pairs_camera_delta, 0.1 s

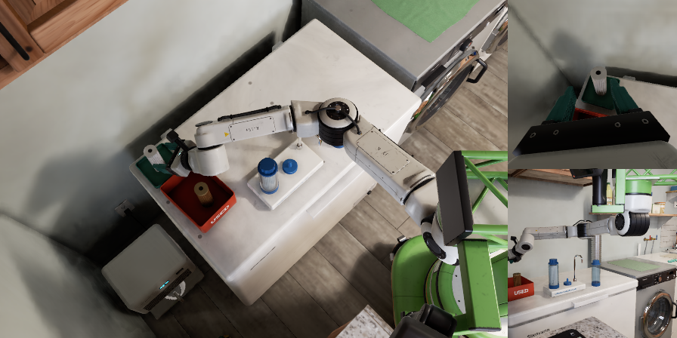R -265 -36 1324, -71 -6 70, 40 -85 33, 64. Base. Camera 2204, -7 -39 -92

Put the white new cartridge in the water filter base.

position x=-33 y=-18 z=+28 rotation rx=+0.0 ry=-0.3 rz=+0.6 | base forward=+0 left=+0 turn_left=+0.0
